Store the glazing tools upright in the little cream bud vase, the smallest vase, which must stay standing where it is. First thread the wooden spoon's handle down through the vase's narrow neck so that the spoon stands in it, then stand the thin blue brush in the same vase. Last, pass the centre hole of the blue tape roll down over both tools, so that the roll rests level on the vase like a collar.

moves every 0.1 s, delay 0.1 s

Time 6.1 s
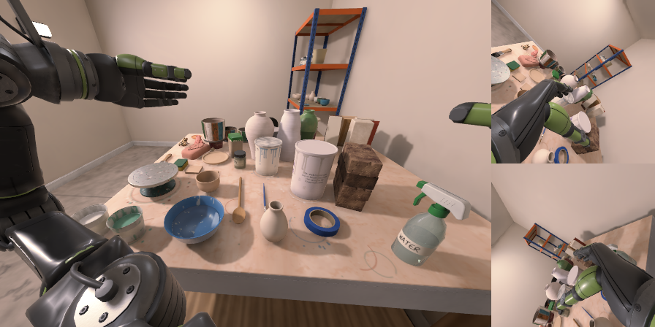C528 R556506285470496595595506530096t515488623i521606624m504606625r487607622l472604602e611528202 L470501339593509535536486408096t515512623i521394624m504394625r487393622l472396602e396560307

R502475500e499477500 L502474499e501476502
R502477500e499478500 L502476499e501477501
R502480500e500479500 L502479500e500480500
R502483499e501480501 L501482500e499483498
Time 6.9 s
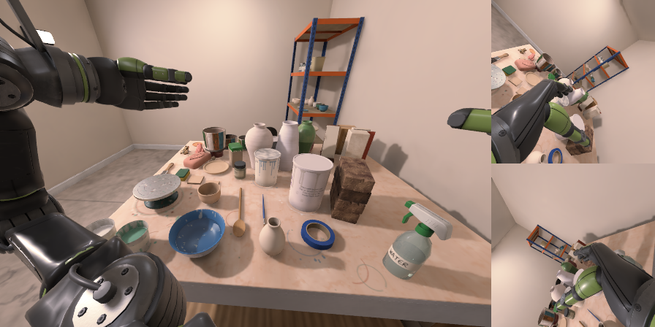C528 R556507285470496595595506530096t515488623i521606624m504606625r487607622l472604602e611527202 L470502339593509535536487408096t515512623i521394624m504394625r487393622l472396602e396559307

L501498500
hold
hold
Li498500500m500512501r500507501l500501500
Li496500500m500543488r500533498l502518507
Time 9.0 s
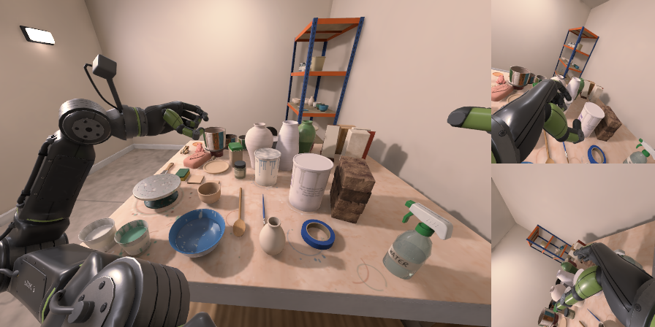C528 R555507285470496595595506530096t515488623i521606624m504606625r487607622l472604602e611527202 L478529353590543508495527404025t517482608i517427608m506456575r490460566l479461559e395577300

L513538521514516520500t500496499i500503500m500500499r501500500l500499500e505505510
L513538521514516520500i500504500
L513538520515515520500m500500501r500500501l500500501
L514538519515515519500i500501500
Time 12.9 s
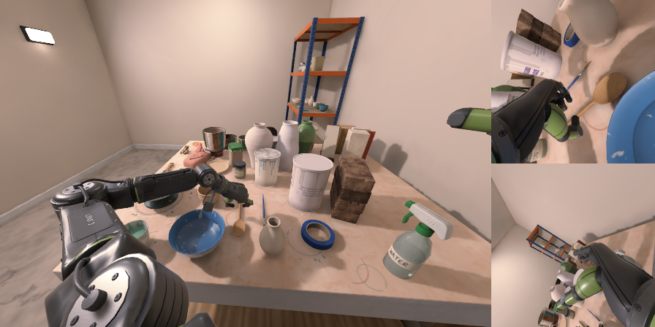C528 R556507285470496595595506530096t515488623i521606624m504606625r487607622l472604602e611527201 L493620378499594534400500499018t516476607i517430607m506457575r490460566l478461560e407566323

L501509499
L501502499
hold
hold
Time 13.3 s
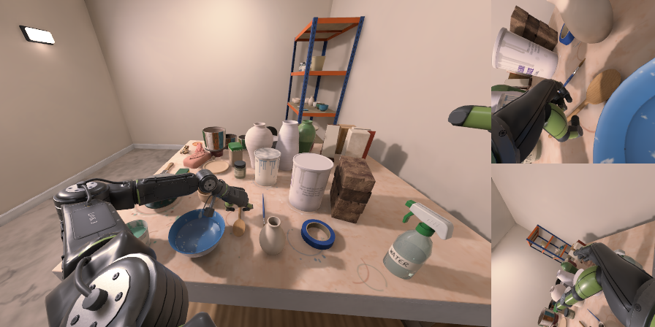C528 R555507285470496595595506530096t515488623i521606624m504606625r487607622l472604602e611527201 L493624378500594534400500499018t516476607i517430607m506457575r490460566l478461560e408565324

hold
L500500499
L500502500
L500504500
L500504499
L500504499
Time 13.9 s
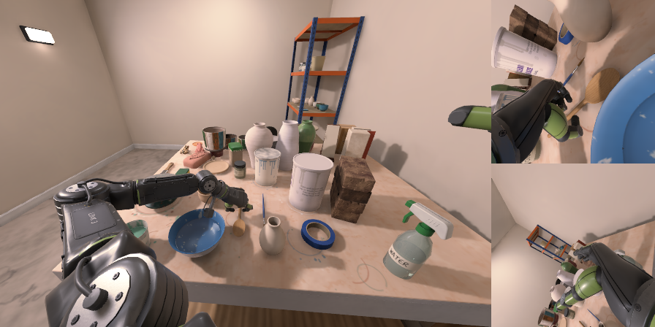C528 R556507285470496595595506530096t515488623i521606624m504606625r487607622l472604602e611527201 L493625378500594534400500499018t516476607i517430607m506457575r490460566l478461560e408565324

L500504499
L501504499
L501504499
L500504499
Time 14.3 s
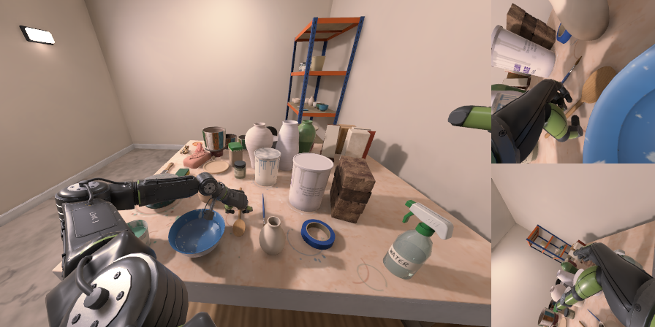C528 R556507285470496595595506530096t515488623i521606624m504606625r487607622l472604602e611527201 L493628378500594534400500499018t516476607i517430607m506457575r490460566l478461560e408565324

L500504499
L500504499
L501504499
L501504499
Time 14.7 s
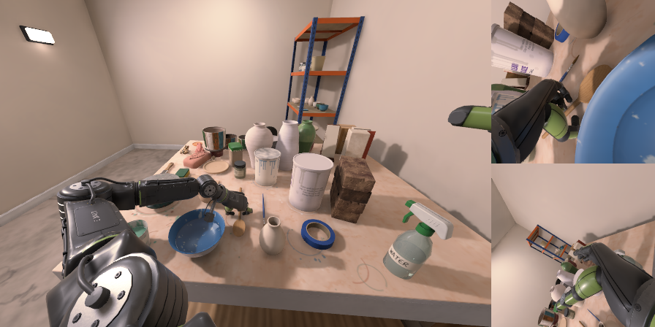C528 R556507285470496595595506530096t515488623i521606624m504606625r487607622l472604602e611527201 L493630378500594534400500499018t516476607i517430607m506457575r490460566l478461560e408565324

L500504499
L500499499i500500501
Lt501500500
hold
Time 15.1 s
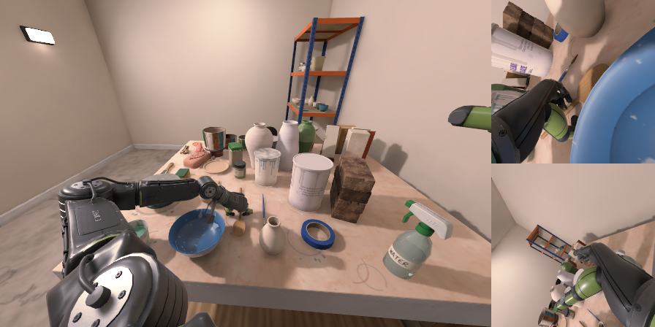C528 R556507285470496595595506530096t515488623i521606624m504606625r487607622l472604602e611527202 L493631378500594534400500499018t516476606i517430607m506457575r490460566l478461560e408565325

Li499500501
hold
hold
Lt500495500i500505501
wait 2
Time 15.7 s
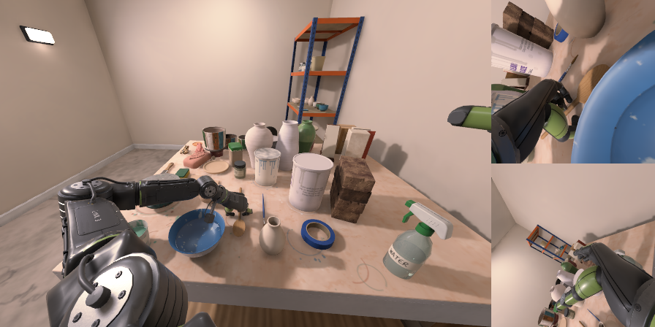C528 R555507285470496595595506530096t515488623i521606624m504606625r487607622l472604602e611527202 L493630378500594534400500499016t517475606i517431608m506457575r490460566l478461560e408565325

Lt500498500i500505500
Li500505500
Lt500498500i500505500
Lt500497500i500505500
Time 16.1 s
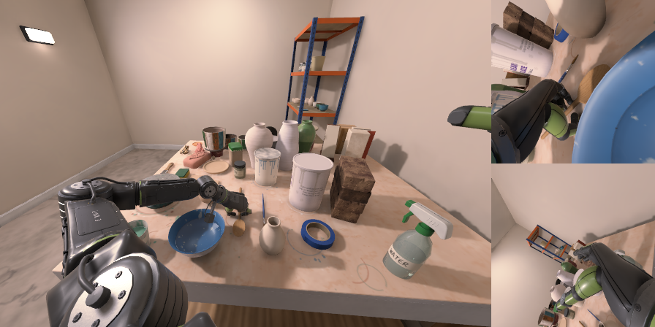C528 R555507285470496595595506530096t515488623i521606624m504606625r487607622l472604602e611527202 L493630378500594534400500499009t517470606i518437608m506457574r490460566l478461560e408565325

Lt500496500i500505500
Li500505500
Lt500497500i500505500
Li500502500
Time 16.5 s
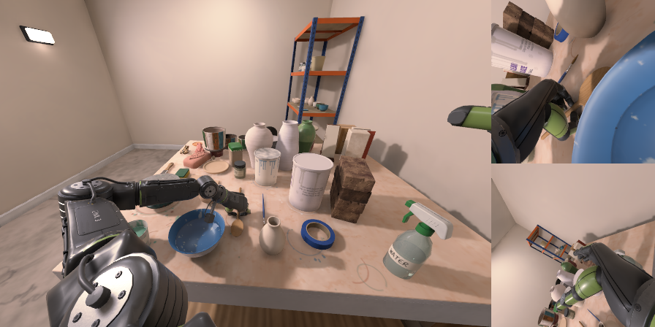C528 R555507285470496595595506530096t515488623i521606624m504606625r487607622l472604602e611527202 L493630378500594534400500499003t517467607i518442608m506457574r490460566l478461560e408565325

Lt500500499i500501499m500500499
Lt501497498i501503498m500500497r500500497l501499498
Lt501495497i501505497
Lm500500497r500500497l501499497
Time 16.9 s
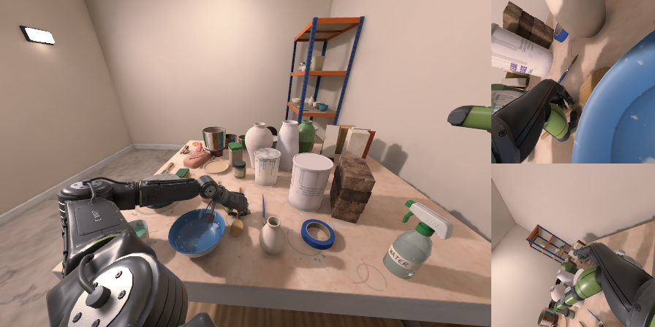C528 R555507285470496595595506530096t515488623i521606624m504606625r487607622l472604602e611527202 L493630378500594534400500499002t517466606i519443607m506457573r490460566l478461559e408564325

L500500499t501495498i501506498m500500497r500500497l501500497
Lm500500497
Lm500500497r500500497l500500498
L500501500m500500497r500500497l500500498
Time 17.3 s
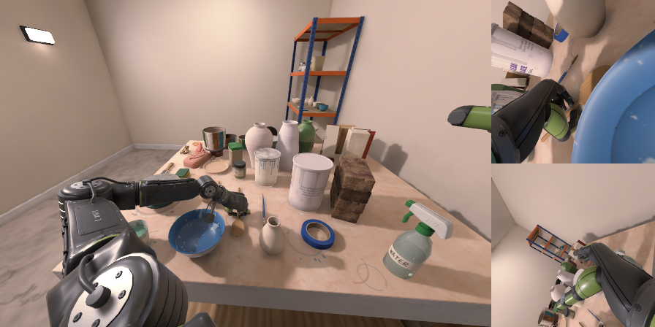C528 R555507285470496595595506530096t515488623i521606624m504606625r487607622l472604602e611527202 L493630378500594534400500499000t518465606i519444607m506457569r490460562l479461556e408564325

hold
Lt500495498m500500497r500499497l500499498
hold
hold
L500492499i501506497m500499498r500499499l500499498
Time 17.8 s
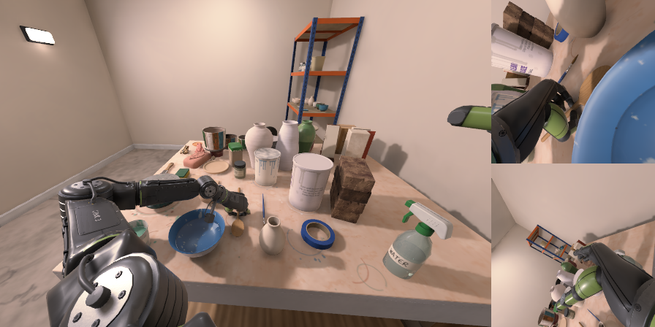C528 R555507285470496595595506530096t515488623i521606624m504606625r487607622l472604602e611527202 L493630378500594534400500499000t518465606i519444607m506456565r490459558l478459553e408564325

L500483499
L501474500496499499500t501496498i501505497r500499499
L501468500491497497500t500498499i500503498r500499499
L503461498487495496500t500499500i500503499m500500501r500499501l501500501
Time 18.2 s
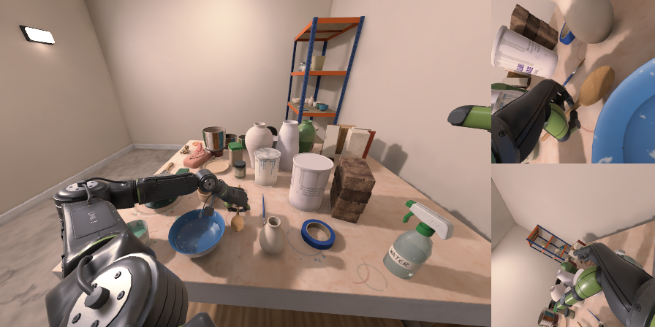C528 R555507285470496595595506530096t515488623i521606624m504606625r487607622l472604602e611527201 L493623378500595530400501498001t518465606i519444608m506455563r490458557l478459551e408565324

L506456494484494495500m500500502l501500502
L509455489483493495500t500498499i501504498
L512456486483493495500t501497498
L514458483483494494500t500496498i501505497m500500499
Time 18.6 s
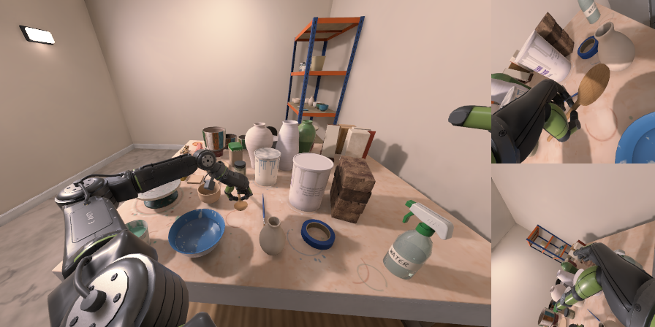C528 R556507285470496595595506530096t515488623i521606624m504606625r487607622l472604602e611527201 L496605374506600507401506488002t517466606i519444608m506456565r490457558l479459553e409564325

L514459482482494494500t501495498r500500499l500500499
L514458482482493495500i501506497r500500498
L514459483483493495500m500499499
L514459482483494494500t500494497i501507496
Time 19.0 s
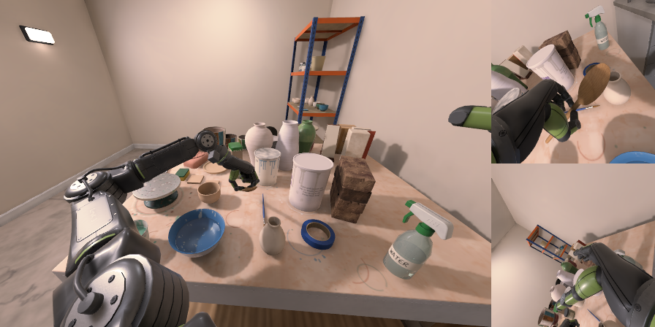C528 R556507285470496595595506530096t515488623i521606624m504606625r487607622l472604602e611527201 L502587366514597482403509476001t518466606i519444608m506456564r490458557l478459552e412562329

L514459482483494494500r499499499
L514459482483494495500
L514460482482494495500
L514460482482494494500
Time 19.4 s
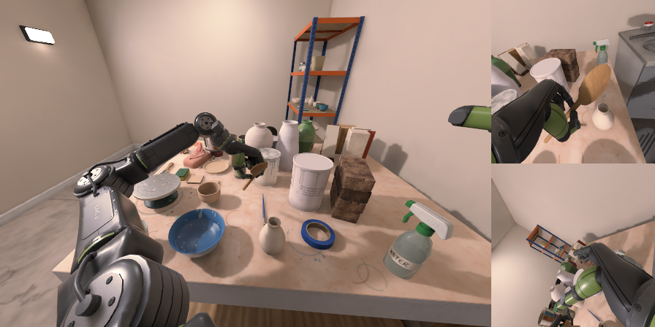C528 R556507285470496595595506530096t515488623i521606624m504606625r487607622l472604602e611527201 L508570357524588460407509465001t517465606i519444608m506455563r490457556l478459551e415560332

L514460481483493494500
L514462480483493495500
L515466479482494495500
L516473478482494494500t501496499m500500499l500500499
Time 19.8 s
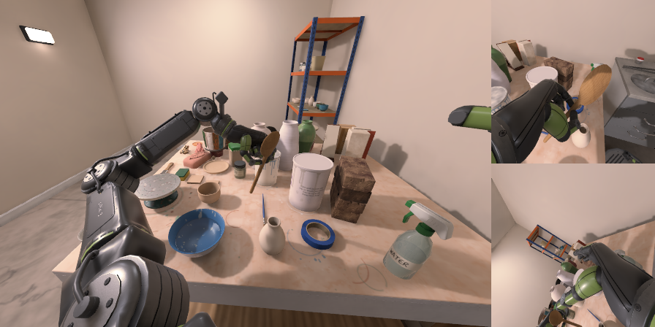C528 R556507285470496595595506530096t515488623i521606624m504606625r487607622l472604602e611527201 L515553349535573442412506453001t517465606i519444608m506455563r490457556l478459551e418557334

L517481476483494494500t501498500i501504498
L518490473483493494500m500501501r500501501l501500501
L519498472484494495500m500501503r500501502
L517504476487495496500t500497499r500501503l501501502
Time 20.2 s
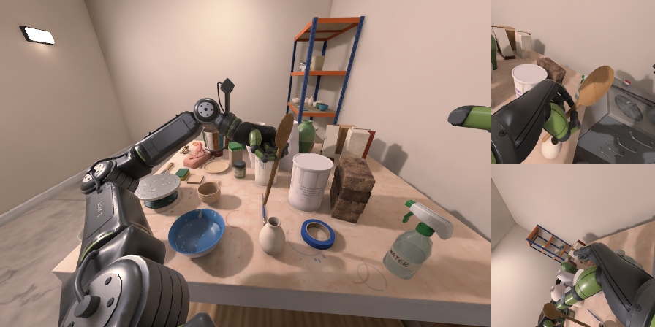C528 R555507285470496595595506530096t515488623i521606624m504606625r487607622l472604602e611527201 L522546338547553429417499445002t518466607i519444608m507455563r490457556l478459551e418557334

L513506482491496497500m500500502l500501502
L507504490495498498500m500500502
hold
hold
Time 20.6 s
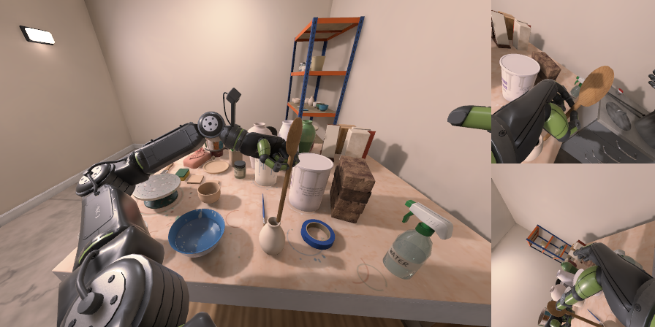C528 R555507285470496595595506530096t515488623i521606624m504606625r487607622l472604602e611527202 L527547332552542426419495441001t517466607i519444608m507456566r490458559l478460554e416559333

hold
hold
L500503503502500501500
L501508507503500503500
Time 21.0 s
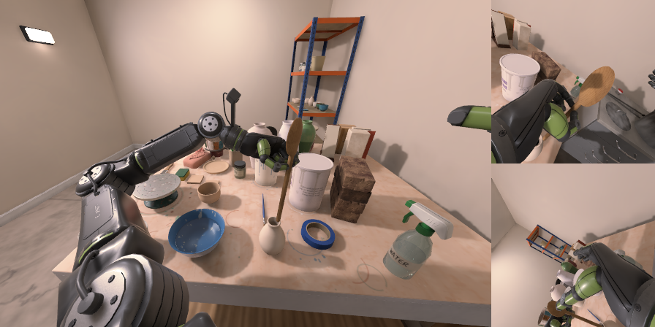C528 R555507285470496595595506530096t515488623i521606624m504606625r487607622l472604602e611527201 L527547332552543426419496441001t517466607i519444608m507456567r490458559l478460554e416559333

L501513506
L500516504502500502500
L499518502
L498519501
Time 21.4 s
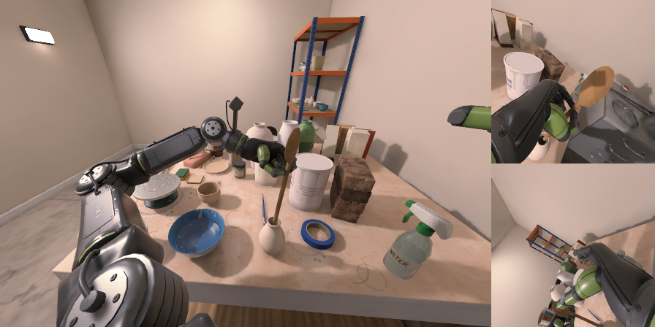C528 R555507285470496595595506530096t515488623i521606624m504606625r487607622l472604602e611527201 L527554335550547427419495441001t517466607i519444608m507456567r490458559l478460554e416559332

L498521500
L498523500
L498526500
L498528500
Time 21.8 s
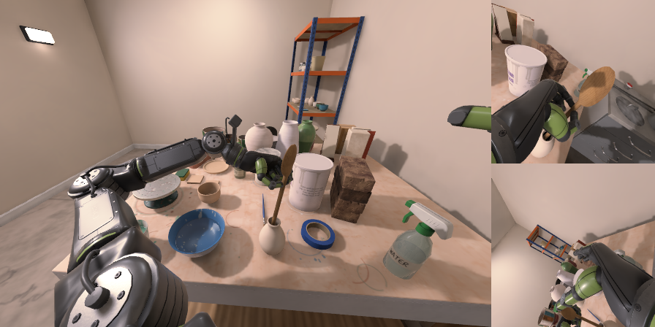C528 R555507285470496595595506530096t515488623i521606624m504606625r487607622l472604602e611527201 L526564335550547427419495441001t517466607i519444608m507456567r490458559l478460554e413560330

L497529501
L497528501
L498524500
L499519500
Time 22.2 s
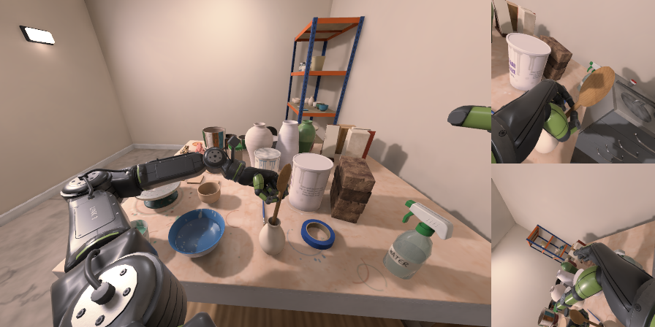C528 R555507285470496595595506530096t515488623i521606624m504606625r487607622l472604602e611527201 L525576336550547427419495441001t517466607i519444608m507456567r490458559l478460554e411561328

L499515500
L499511500
L500506499
hold
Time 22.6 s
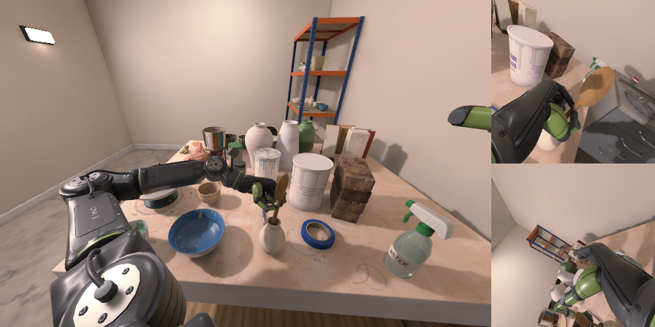C528 R555507285470496595595506530096t515488623i521606624m504606625r487607622l472604602e611527201 L524583336550547427419495441001t517466607i519444608m507456567r490458559l478460554e411561327

hold
hold
Lt500499500i500502499
Lt501500500i500501500
Lt500502500i500498500
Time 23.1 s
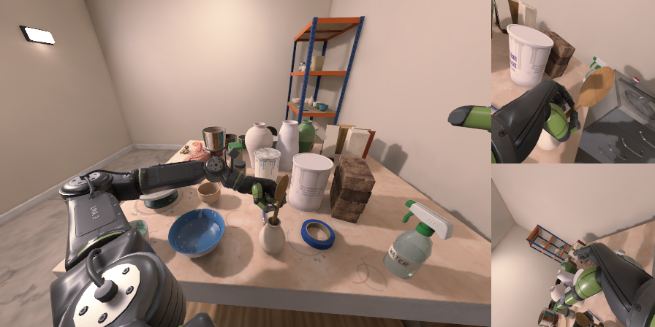C528 R555507285470496595595506530096t515488623i521606624m504606625r487607622l472604602e611527201 L524583336550547427419495441002t517466607i519444608m507456567r490458559l478460554e411561327

Lt500504500i500496500
Lt499510499i499487499m500500502r500500502l500500501
Lt499510501m500501504l500500503
Lt500504500m500501505
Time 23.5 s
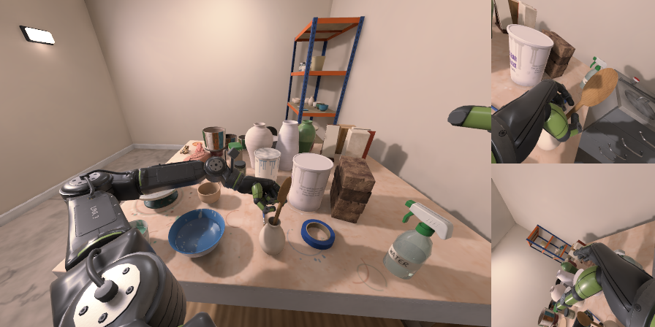C528 R555507285470496595595506530096t515488623i521606624m504606625r487607622l472604602e611527201 L524583336550547427419495441013t517473607i518436608m507456568r490458560l478460554e411561327

Li499498500m500500505r500500502l500500503
Lr500500502
hold
Lr500500502l501500501
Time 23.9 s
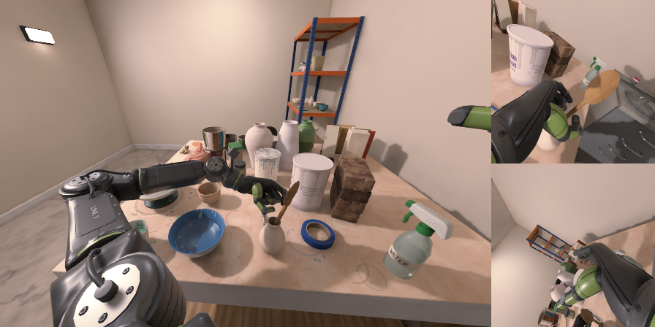C528 R555507285470496595595506530096t515488623i521606624m504606625r487607622l472604602e611527201 L524583336550547427419495441017t517475607i517431608m506456574r490458563l478460558e411561327

Lm500500501
hold
L497498504r500501501l501501501
L491496512
L486496524504502501500r500501501
L483499534512505503500r500501501
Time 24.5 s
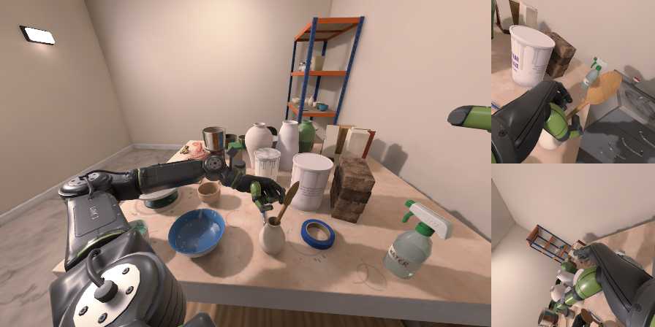C528 R555507285470496595595506530096t515488623i521606624m504606625r487607622l472604602e611527202 L522582339550547427419495441016t517475607i517431608m506456574r490459565l479461559e410561327

L487504536519508505500
L494509531523510507500
L500512524526511508500r500500501
L502514519527511508500
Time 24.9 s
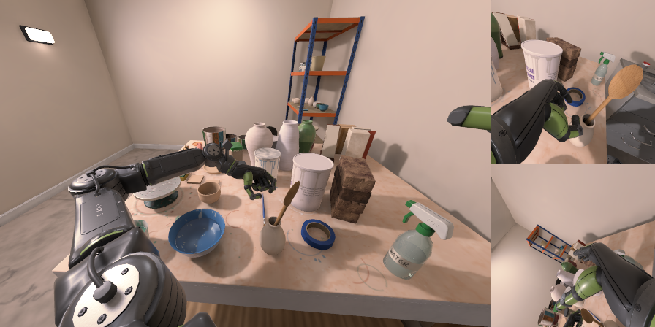C528 R555507285470496595595506530096t515488623i521606624m504606625r487607622l472604602e611527201 L517585354539567436413503450016t517475607i517431608m506456574r490460565l479461559e414560331

L503515517527510508500
L503516516526510508500
L504516516526511507500
L504516516527511507500
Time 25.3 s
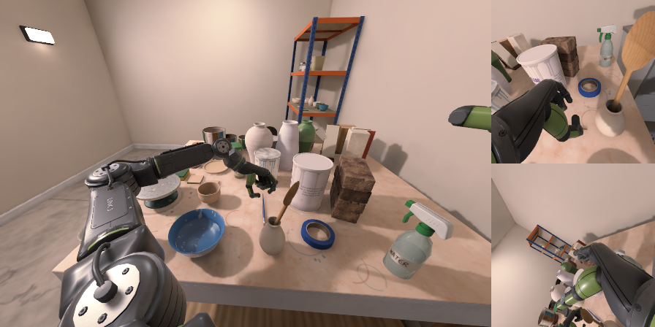C528 R556507285470496595595506530096t515488623i521606624m504606625r487607622l472604602e611527201 L517593363522590463406509467016t517475607i517431608m506456574r490460566l479461559e419559335

L503516515527511508500
L503516515527511508500
L503517515526510507500
L503518515526510507500
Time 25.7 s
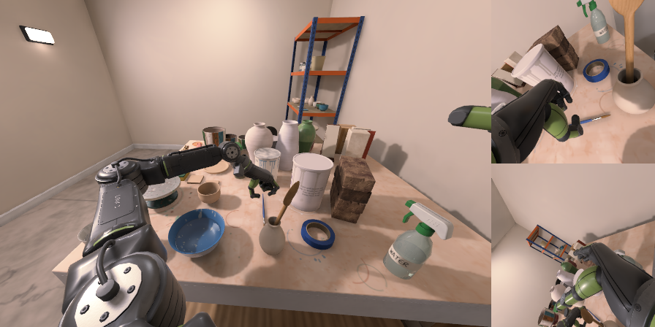C528 R556507285470496595595506530096t515488623i521606624m504606625r487607622l472604602e611527201 L518601372508600499401508488016t517475607i517431608m506456574r490460566l479461559e423559338

L502515513523509506500
L502511509517507505500
L501506505510504503500
L500502501505502501500
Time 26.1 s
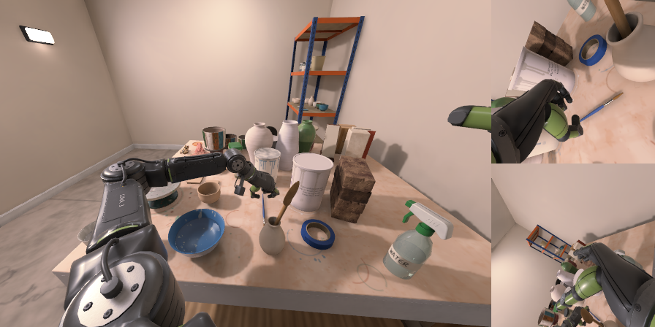C528 R555507285470496595595506530096t515488623i521606624m504606625r487607622l472604602e611527201 L519608379501595530400501502016t517475607i517431608m506456574r490460566l479461559e424559339

hold
hold
hold
hold
L500507499
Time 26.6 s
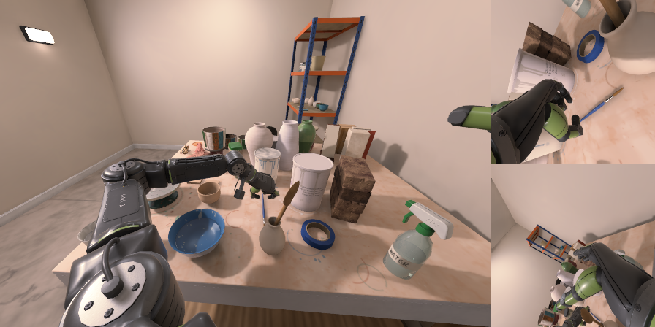C528 R555507285470496595595506530096t515488623i521606624m504606625r487607622l472604602e611527201 L519609380501594535400500504016t517475607i517431608m506456574r490460566l479461559e424559339

L501517498
L501528497500501500500
L502533497
L501530497500501500500
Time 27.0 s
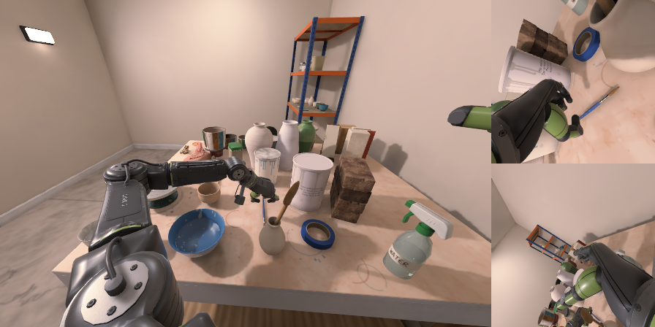C528 R555507285470496595595506530096t515488623i521606624m504606625r487607622l472604602e611527201 L519616379501594534400500505016t517475607i517431608m506456574r490460566l479461559e425560339

L501523497500501500500
L500518498
L500514499
L500507499
